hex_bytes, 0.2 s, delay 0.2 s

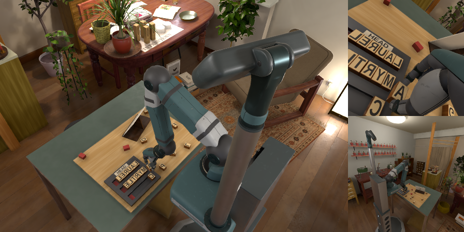R -93 1170 777, -1 99 -14, -68 10 73, 18, tips 16 22 124, 15 68 126, 7 43 69. Base. Camera 1247, 2 72 70, 100 -3 0

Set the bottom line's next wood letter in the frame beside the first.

86F7C08548357F6798F6D800800800800800800800800800800800800
